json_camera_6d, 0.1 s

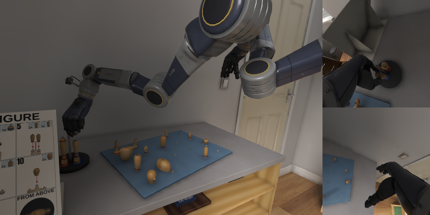R 322 -149 823, -4 97 22, -19 -22 96, 96, tips 15 -12 123, 21 106 124, 4 106 125, -13 107 122, -28 104 102. L -338 95 687, -11 90 43, 31 -38 87, 7, tips 15 -31 124, 16 -62 125, 6 -44 68, -10 -41 60, -21 -40 55. Base. Camera 394, 4 -97 -22
{"right": {"position": [0.322, -0.149, 0.823], "rotation": [-0.980, 0.007, -0.197, -0.193, -0.224, 0.955], "gripper": 0.096, "thumb": [0.015, -0.012, 0.123], "index": [0.021, 0.106, 0.124], "middle": [0.004, 0.106, 0.125], "ring": [-0.013, 0.107, 0.122], "little": [-0.028, 0.104, 0.102]}, "left": {"position": [-0.338, 0.095, 0.687], "rotation": [-0.945, -0.230, 0.231, 0.306, -0.378, 0.874], "gripper": 0.007, "thumb": [0.015, -0.031, 0.124], "index": [0.016, -0.062, 0.125], "middle": [0.006, -0.044, 0.068], "ring": [-0.010, -0.041, 0.060], "little": [-0.021, -0.040, 0.055]}, "base": [0.000, 0.000, 0.000]}

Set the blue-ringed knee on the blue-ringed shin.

{"right": {"position": [0.322, -0.149, 0.823], "rotation": [-0.980, 0.006, -0.197, -0.193, -0.225, 0.955], "gripper": 0.096, "thumb": [0.015, -0.012, 0.123], "index": [0.021, 0.106, 0.124], "middle": [0.004, 0.106, 0.125], "ring": [-0.013, 0.107, 0.122], "little": [-0.028, 0.104, 0.102]}, "left": {"position": [-0.338, 0.095, 0.687], "rotation": [-0.945, -0.230, 0.231, 0.306, -0.378, 0.874], "gripper": 0.000, "thumb": [0.015, -0.037, 0.123], "index": [0.017, -0.056, 0.124], "middle": [0.006, -0.043, 0.068], "ring": [-0.010, -0.041, 0.060], "little": [-0.021, -0.040, 0.055]}, "base": [0.000, 0.000, 0.000]}
